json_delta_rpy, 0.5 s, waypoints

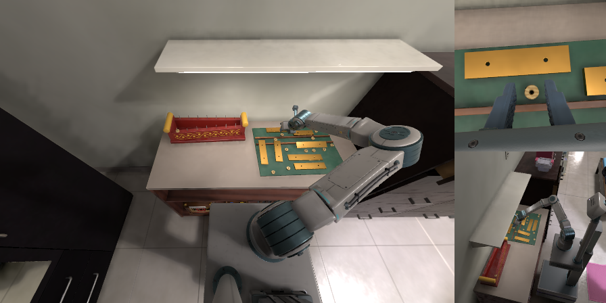R 652 -208 67, 50 2 -87, 6 -100 1, 32. Base. Camera -5 150 775, 57 0 -82, 1 -100 0

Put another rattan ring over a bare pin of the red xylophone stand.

{"arm": {"position": {"x": 2.0, "y": 0.7, "z": -42.7}}}
